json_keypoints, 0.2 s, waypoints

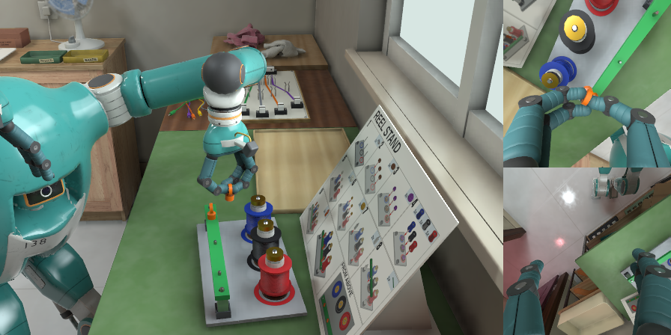R 379 -223 280, 0 0 -100, 0 100 0, 126, tips 0 -75 146, 12 74 147, -12 74 147. L 497 148 130, 0 0 -100, -35 -94 0, 0, tips 0 8 130, 12 -9 132, -12 -1 128. Base. Camera 1009 -551 628, -49 74 -46, 84 54 -2
{"right": {"points": [378.6, -222.6, 399.8, 378.8, -295.8, 280.0, 378.8, -149.7, 279.7], "thumb": [0.0, -74.9, 145.6], "index": [11.5, 73.6, 146.7], "middle": [-11.5, 73.6, 146.7]}, "left": {"points": [497.5, 148.4, 250.0, 493.4, 139.1, 130.0, 500.4, 157.8, 130.0], "thumb": [0.0, 8.4, 129.7], "index": [11.5, -8.5, 131.5], "middle": [-11.5, -1.1, 128.3]}, "base": [0.0, 0.0, 0.000]}

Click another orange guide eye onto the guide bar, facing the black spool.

{"right": {"points": [378.5, -222.7, 400.0, 378.7, -295.8, 280.0, 378.6, -149.7, 280.0]}, "left": {"points": [506.9, 98.5, 244.0, 504.4, 89.0, 124.0, 510.3, 108.1, 124.0], "thumb": [0.0, 1.6, 125.6], "index": [11.5, 1.5, 125.5], "middle": [-11.5, 0.4, 127.3]}}
